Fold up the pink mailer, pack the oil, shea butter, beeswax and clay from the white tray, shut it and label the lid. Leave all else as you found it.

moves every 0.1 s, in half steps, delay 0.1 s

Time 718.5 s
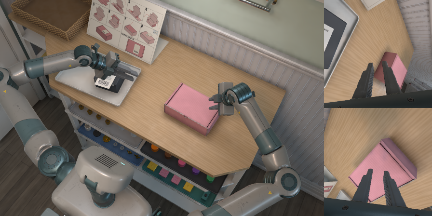C559 R569808440473588539490538408014e615778338 L474809476576563516557424531026e341776432

R556492500472548561486 L332512475488438482504
R556492500470546560500 L335524475489440478500e389538320
R553492501468544556500 L345534475492444477500e407538318
R539494500477530540500 L390530479493460483500
L443516487
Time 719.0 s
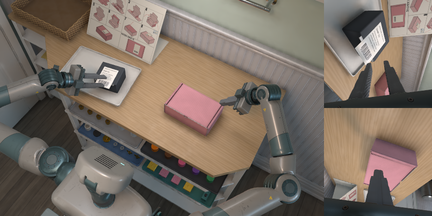C559 R580807441449579535449505414000e616782337 L440813472571555544526421556030e318783395

hold
hold
R500500497500502500500
hold
hold
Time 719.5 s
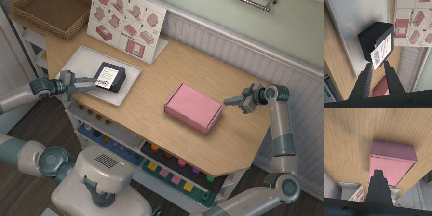C559 R582806441446577535445500416000e616782337 L435815471570554547521421558030e317783393

hold
R501498498 L514520508
L526540516
L531544519
L527532517
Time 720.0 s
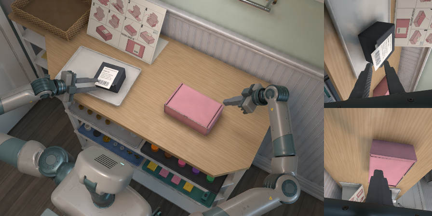C559 R582806441447577535445500417000e616782337 L438818473570554547521421558030e319783397

L524520512
L520514509502500501486
L513506506
L508498503500500500475
L503492500
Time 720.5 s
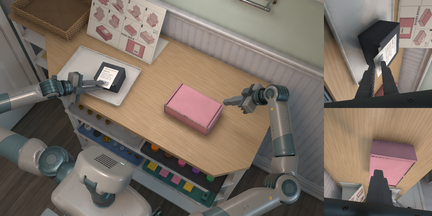C559 R582806441447577535445500417000e616782337 L442822475570553547521421557010e320782402

L500506500
L501510498
L500508497
L501498498
L501486498
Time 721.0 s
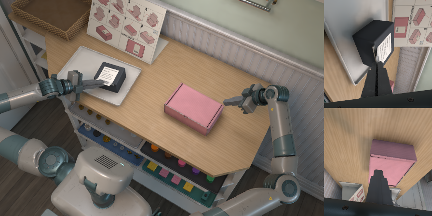C559 R582806441446577535445500417000e616782337 L442819476571551549520419555001e320782402

L501468496489498505500
L500446493489498505500
L498420489489498505500
L496408485491500503500e511500520
L496400485492500501500
